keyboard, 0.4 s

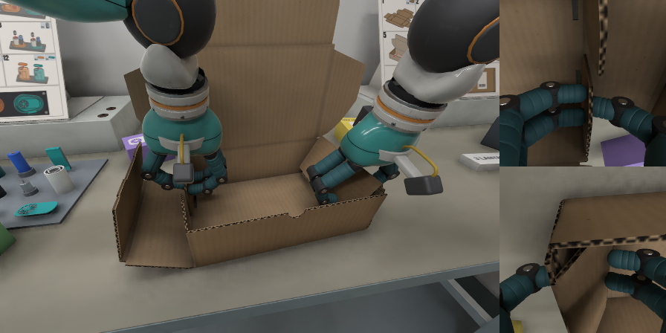R 150 224 263, -9 96 26, -97 -2 -24, 33, tips 0 -23 128, 12 29 130, -12 27 130. L -94 212 265, -13 96 25, -98 -9 -18, 0, tips 0 11 129, 12 -4 131, -12 -4 129. Base. Head 0 33. Camera 253, 0 55 84, 100 0 0

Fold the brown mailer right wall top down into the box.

R> d2 f1 w1 i2 x1
